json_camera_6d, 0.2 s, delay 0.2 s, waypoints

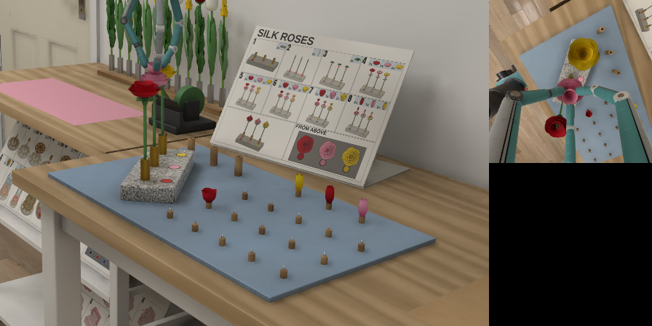R -169 -189 1500, -5 95 30, 96 13 -25, 23, tips 0 -18 199, 14 8 199, -17 9 199. Base. Camera 515, 5 -95 -30
{"arm": {"position": [-0.169, -0.189, 1.500], "rotation": [0.278, -0.274, 0.921, 0.959, 0.129, -0.251], "gripper": 0.023, "thumb": [0.000, -0.018, 0.199], "index": [0.014, 0.008, 0.199], "middle": [-0.017, 0.009, 0.199]}, "base": [0.000, 0.000, 0.000]}

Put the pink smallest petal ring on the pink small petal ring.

{"arm": {"position": [-0.170, -0.181, 1.502], "rotation": [0.278, -0.275, 0.921, 0.960, 0.122, -0.253], "gripper": 0.019, "thumb": [0.000, -0.018, 0.200], "index": [0.013, 0.007, 0.199], "middle": [-0.014, 0.008, 0.199]}, "base": [0.000, -0.001, 0.000]}
